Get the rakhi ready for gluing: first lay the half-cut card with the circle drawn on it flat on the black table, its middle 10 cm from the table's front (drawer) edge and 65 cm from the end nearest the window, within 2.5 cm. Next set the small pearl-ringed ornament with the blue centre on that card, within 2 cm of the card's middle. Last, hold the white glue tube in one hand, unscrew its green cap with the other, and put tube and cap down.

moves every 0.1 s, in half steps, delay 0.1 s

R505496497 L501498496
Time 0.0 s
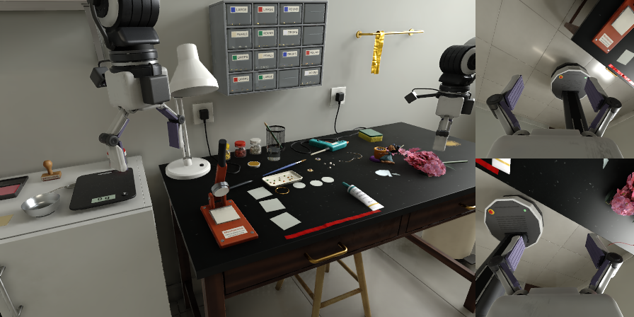C523 R636573433500600499560500580096e709489440 L464543353500600500561500580096e519449311

R502498498
R500500508504504501500
R497500524509512504500
R491502541516520510500
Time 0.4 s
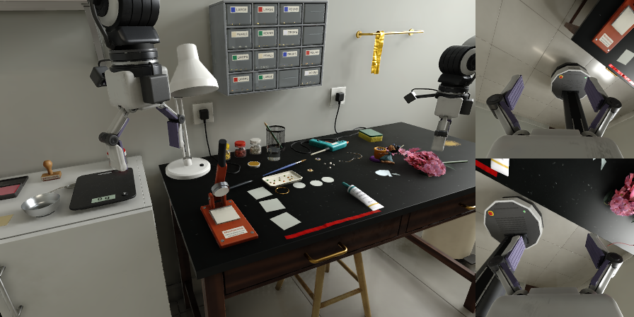C523 R635573436499600502563499577096e708487440 L464543353500600500561500580096e519449311

R485506558522524513500
R482506572525528516500
R475502585528532521500
R467498593531534527500
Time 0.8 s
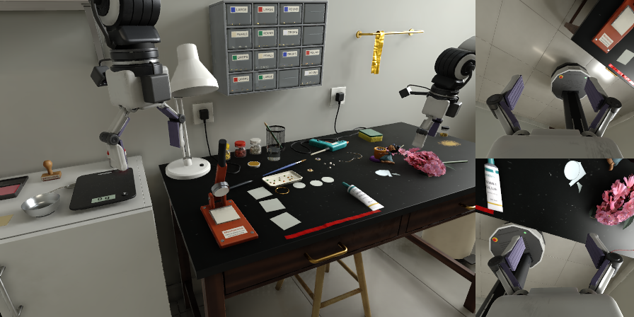C523 R631575451490598520578495562096e705484441 L464543353500600500561500580096e519450311

R465494597532530532500
R456490597529526537500
R450486589524520542500
R446486576517512543500
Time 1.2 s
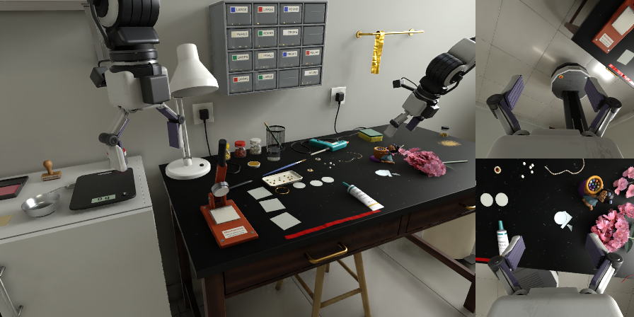C523 R622574471474587541589506545096e697476444 L464542353500600500561500580096e519449311

R444490559508504541500
R444498539498496536500
R447508517490492528500
R457520499479488520500
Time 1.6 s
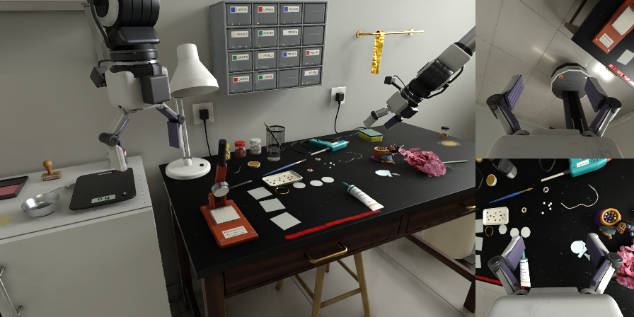C523 R610574481453578541585528545096e685472447 L464542353500600500561500580096e519449311

R471532483472484508500
R491544476466484495500
R508550471465488482500
R524552473467492474500
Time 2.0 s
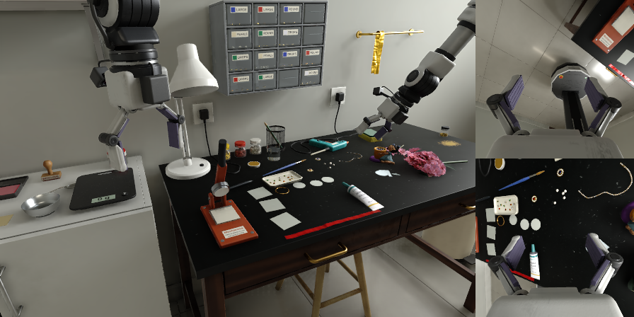C523 R607584477451585518581537545096e671470450 L464543353500600500561500580096e519449310

R536550475472496467500
R549546482478500460500
R553538491485504458500
R552530497490506461500
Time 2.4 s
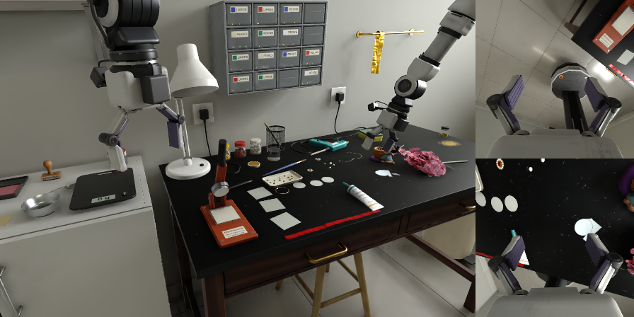C523 R616595475474597502588523541096e660472451 L464543353500600500561500580096e519449310

R547522500494506464500
R540516503497504469500
R532510505501504476500
R522504503501504484500
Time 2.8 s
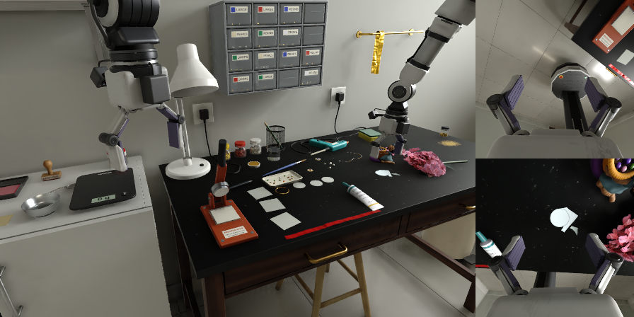C523 R624599476496600499593504537096e653474451 L464543353500600500561500580096e519449310

R510500500
R504498499501500496500
hold
R501496496
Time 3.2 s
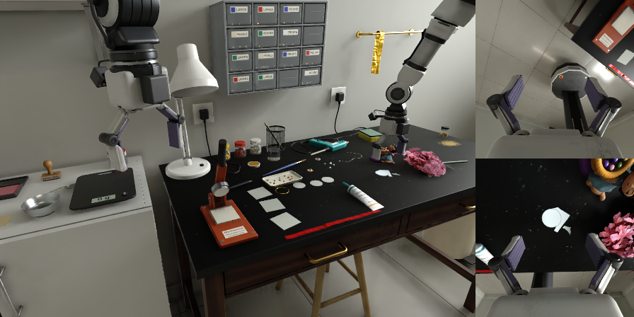C523 R625600477500600500593500537096e651475451 L464542353500600500561500580096e519449310

hold
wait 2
R502494492
hold
R503494495
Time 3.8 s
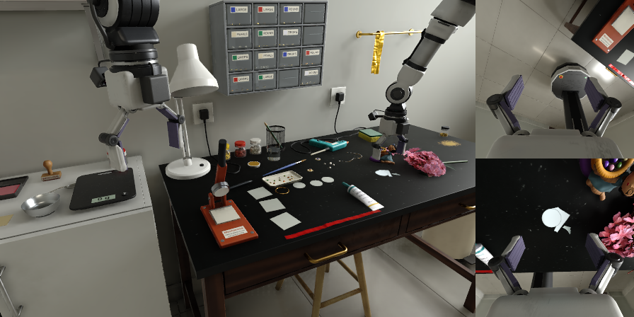C523 R625599476500600500593500536096e652474451 L464543353500600500561500580096e519449310

hold
hold
hold
L501500496
L501502496
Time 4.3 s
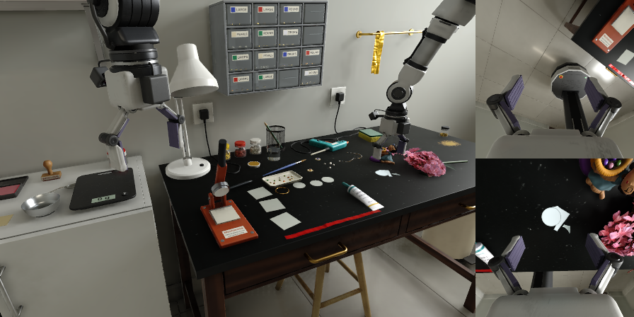C523 R626599476500600500593500537096e652474451 L464543353500600500561500580096e519449310

Re500504500 L501508496e497518503
R501496496 L501512496e497524503
Re509508498 L501516496e497526503
R501494496e509508498 L500518498e497528503
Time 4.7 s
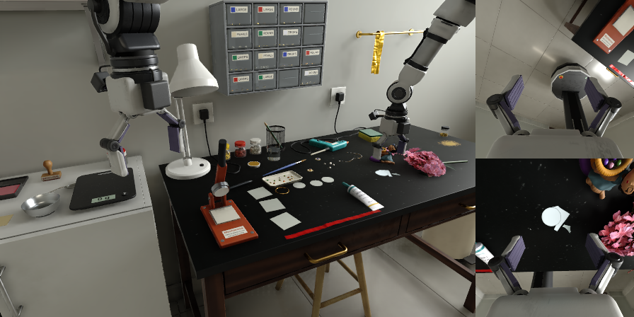C523 R626599476500600500593500537096e654475450 L464545353500600500561500580096e519452310

Re513510497 L500524498e497534503
Re515512497 L501528496e497538503
Re517514496 L501530496e497540503
Re517516496 L501532496e497542503
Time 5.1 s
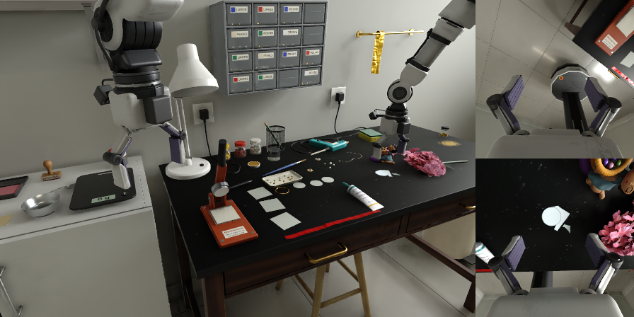C523 R625599476500600500593500537096e658477450 L464551353500600500561500580096e519458310

Re520518494 L502536498e497546503
Re522520493 L503540497e497550503
Re522522493 L501542496e497550503
Re522524493 L501542496e495552503
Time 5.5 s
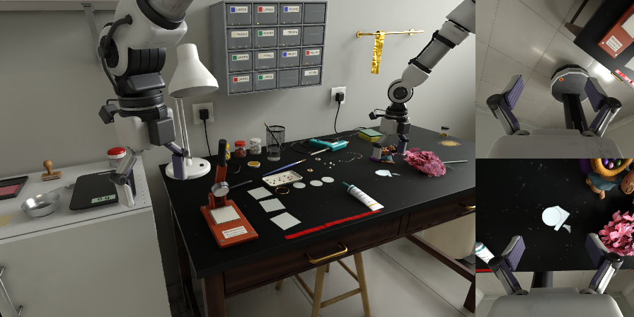C523 R625599476500600500593500537096e665481448 L464560353500600500561500580096e519466310

Re522524493 L500544498e497554503
Re523526491 L500546498e497554503
Re521528490 L500546498e497554503
Re521528490 L501544496e497554503
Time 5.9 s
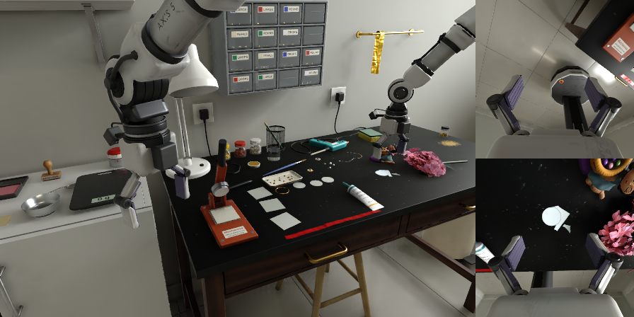C523 R625599476500600500593500537096e671487446 L464570353500600500561500580096e519476311

Re519528490 L501544496e498552502
Re516530491 L501544496e497552503
Re514528491 L500542498e497550503
Re512528492 L500540498e497548503
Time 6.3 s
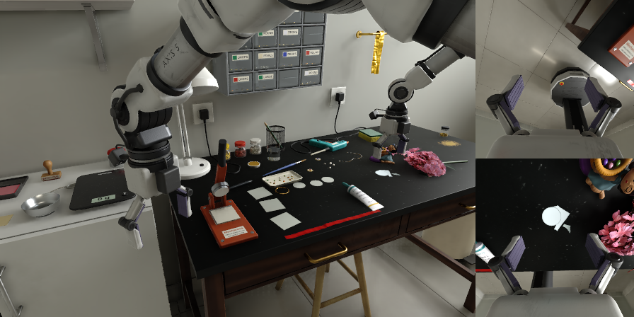C523 R625599476500600500593500537096e677493444 L464579353500600500561500580096e519486311

Re503516495 L501536496e495538505
Re508522493 L501534496e499542504
Re512532490 L501534496e500548500
Re508526492 L500526498e500540502
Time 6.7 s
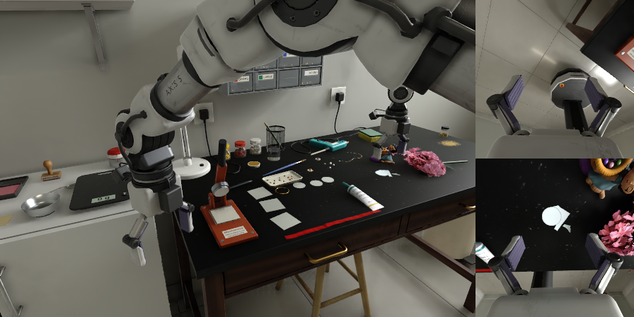C523 R625599476500600500593500537096e680498442 L464587353500600500561500580096e519493311

R503498497e503518495 L500524498e498534502
Re499512496 L500520498e497528503
Re497510497 L501518496e497524503
R500500498 L503514497e497522503
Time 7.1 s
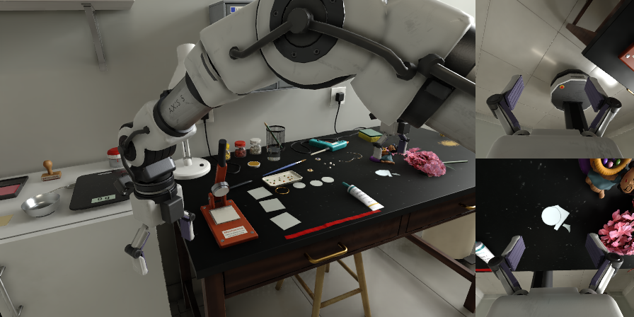C523 R626599476500600500593500537096e682501441 L464591353500600500561500580096e519498311

L500508498
L500504498
hold
hold
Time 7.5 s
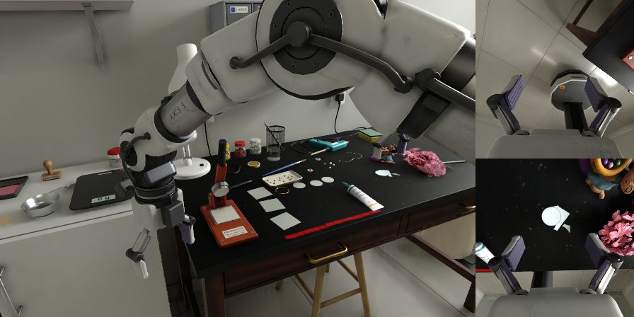C523 R626599476500600500593500537096e682502441 L464593353500600500561500580096e519499311

hold
R500512500500500500460
R500526502500500500460
R497538505502500500460
R496546507502500500460
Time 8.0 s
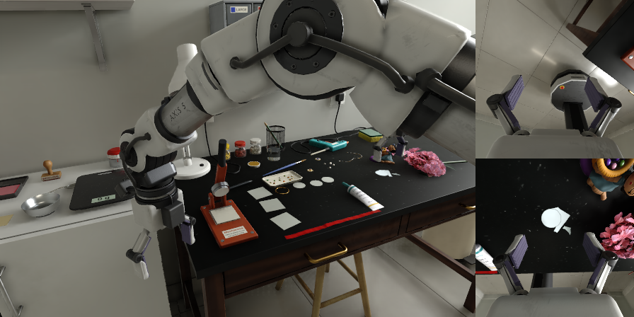C523 R625603476500600499593500537068e679503442 L464593353500600500561500580096e519499311

R496542507500500500460
R499530506500500500471
R500514502
hold
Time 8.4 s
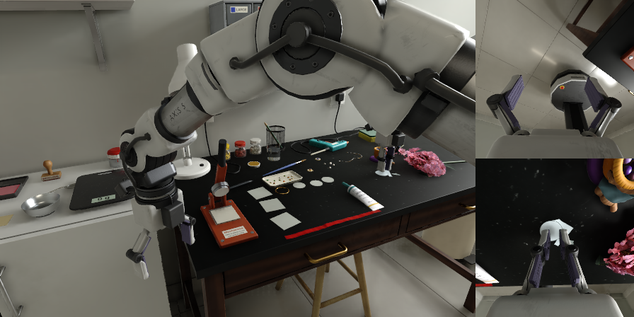C523 R624611478501600499593500537013e674505444 L464593353500600500561500580096e519499311

R501498496
hold
hold
hold
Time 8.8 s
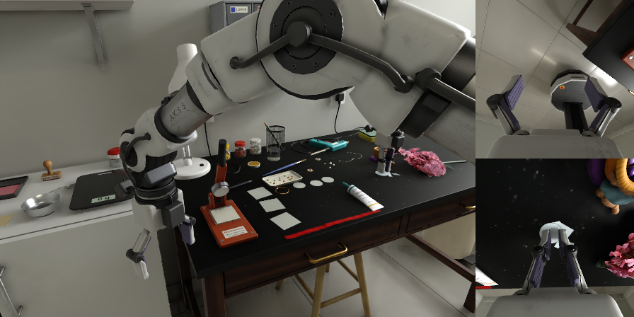C523 R624611478500600500593500537013e674505444 L464593353500600500561500580096e519499311

R502498498
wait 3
R500500498
R500502498
R501504496
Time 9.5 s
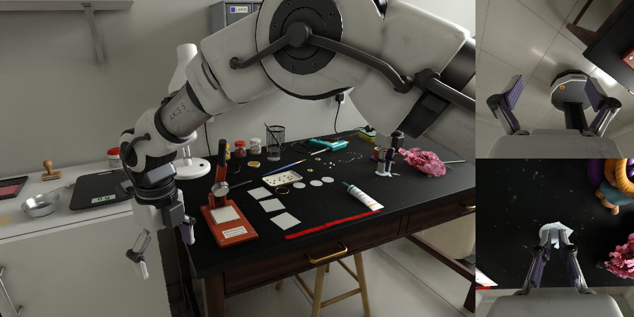C523 R624612479500600500593500537013e673505444 L464593353500600500561500580096e519499311

R501504496
R501504496
R501498496
hold
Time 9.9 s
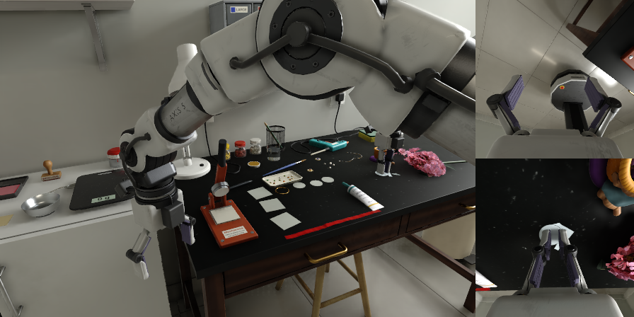C523 R624612479500600500593500537012e673506444 L464593353500600500561500580096e519499311

R502498498
hold
hold
hold
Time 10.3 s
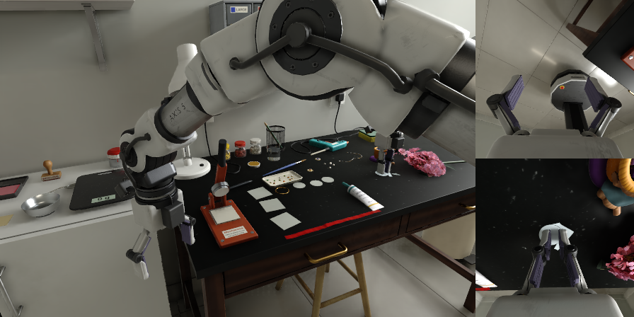C523 R625612479500600500593500537013e673506444 L464593353500600500561500580096e519499311

R498498489
R495500478
R490500461
R487500446
R487500440
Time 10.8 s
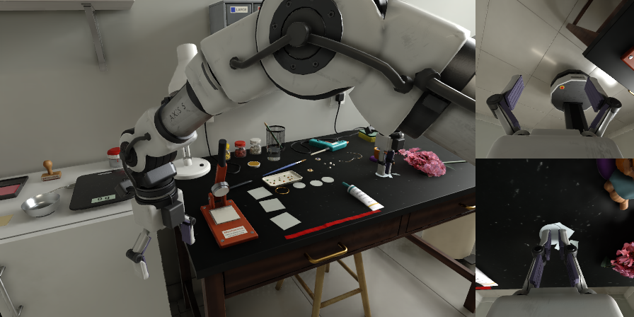C523 R623612473500600500593500537012e673504444 L464593353500600500561500580096e519499311

R487500440
R487500440
R485500437
R485500437
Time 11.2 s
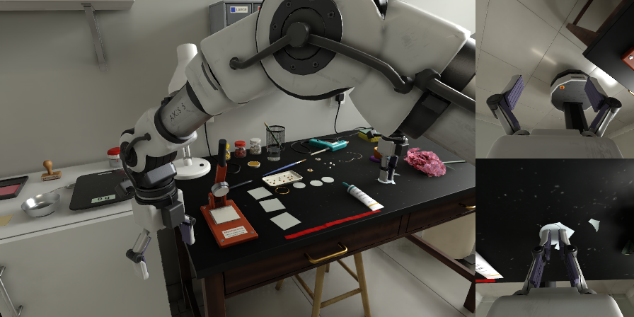C523 R620612462501600500593499537012e671500442 L464593353500600500561500580096e519499311

R486500442
R488500450
R492500463
R496500479
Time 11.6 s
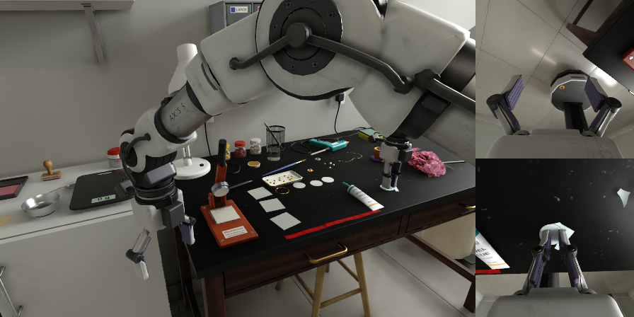C523 R617612451501600500593499537012e665497441 L464593353500600500561500580096e519499311

hold
hold
hold
R503488497
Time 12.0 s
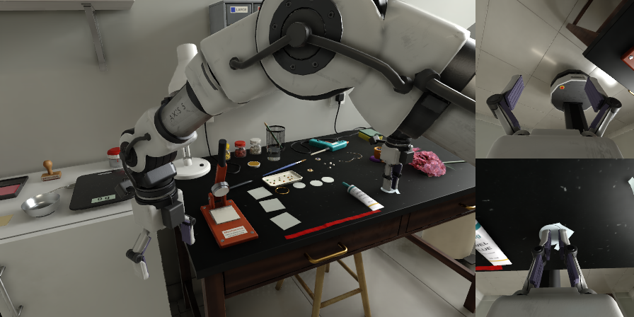C523 R616612450500600500593500537013e665496440 L464593353500600500561500580096e519499311

R500476500500500500521
R488470516
R476474536502498500500
R460484561502496500500
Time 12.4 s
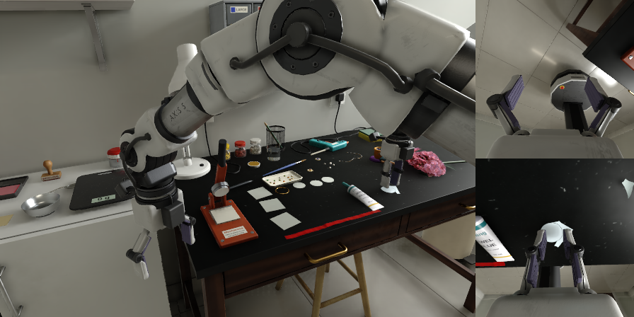C523 R615608452500600500593500537033e664494439 L464592353500600500561500580096e519499311

R450492579502494502500
R444496588503494503500
R444498588503494503500
R442498588503494503500
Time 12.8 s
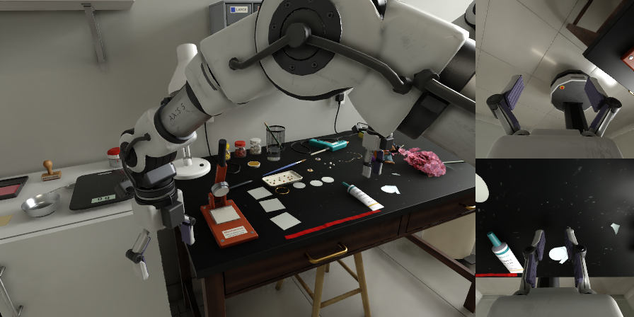C523 R604607469500600501592500540033e648495439 L464593353500600500561500580096e519499311

R444498586503494503500
R444498588505494503500
R444498588506494501500
R444498588504494501500
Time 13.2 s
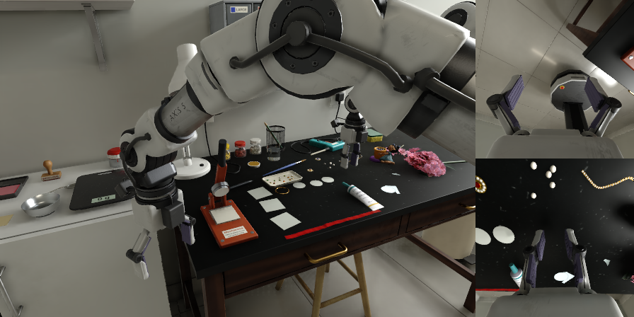C523 R592607488498600502590501544033e632504440 L464593353500600500561500580096e519499311

R444498588503494503500
R450500581503496503500
R456500570505496503500
R468498550
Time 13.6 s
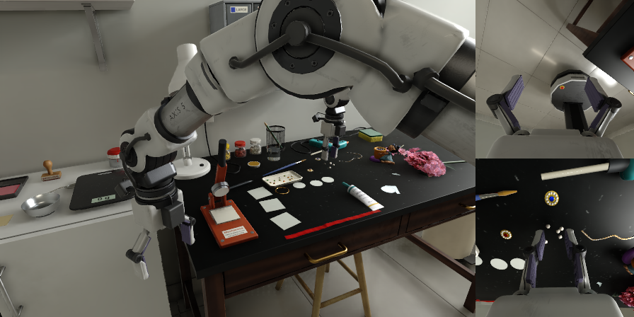C523 R581607505497600503588501548033e620524442 L464593353500600500561500580096e519499311

R481498531504498501500
R493498513
hold
hold
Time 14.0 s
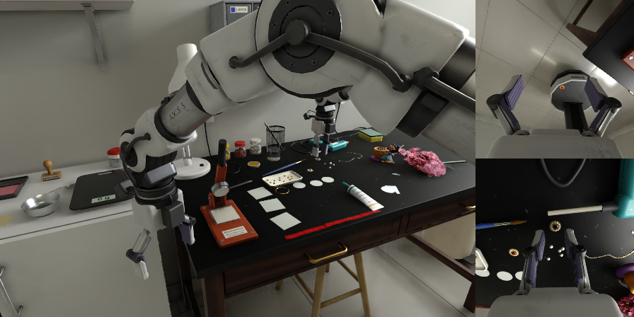C523 R577607512497600505587500549033e617534442 L464593353500600500561500580096e519499311

hold
hold
hold
R504496493
hold
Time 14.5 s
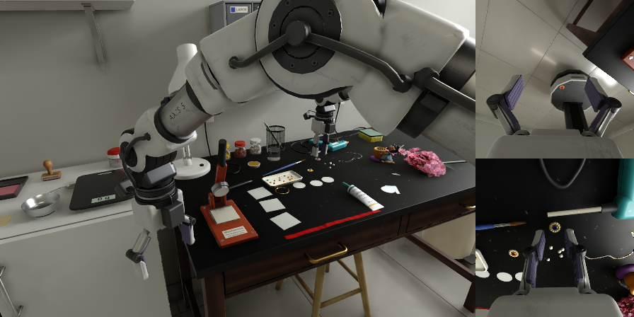C523 R577607512497600505587500549033e617534442 L464593353500600500561500580096e519499311

hold
hold
R501506496502500500485
R500514500
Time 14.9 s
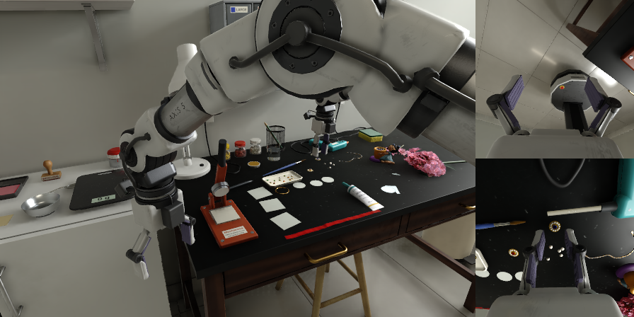C523 R577607512497600505587500549033e617533442 L464593353500600500561500580096e519499311

R500516500502500502500
R500516500
R500514498
R501512496
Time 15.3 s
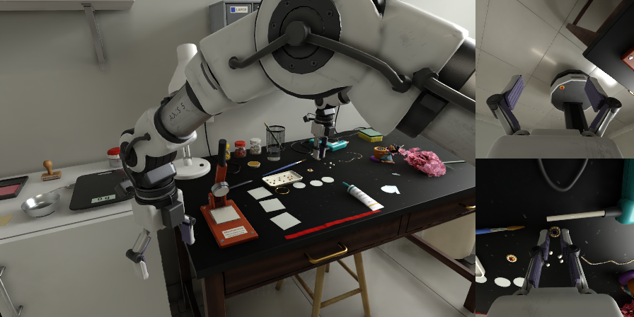C523 R576611513496600506587501549018e616539442 L464593353500600500561500580096e519499311

R501510494
R502508492
R504510493
hold
